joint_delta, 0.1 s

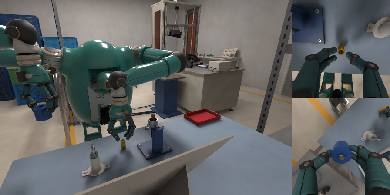R joints 84 88 -52 127 -73 96 -168, 355 -273 222, -1 0 -100, 65 76 0, 39, tips 0 -29 145, 12 27 146, -12 28 146. L joints 96 32 -81 100 -94 82 -2, 402 -18 63, 0 0 -100, -1 -100 0, 22, tips 0 21 146, 12 -18 147, -12 -19 147. Torso joints 466. Base. Camera 940 -181 424, -84 43 -33, 46 89 -1

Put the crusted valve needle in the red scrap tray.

R500500500500500500500485t500523492i500483495m500483495 L535524533511547535493511t500505500i500494500m500494500
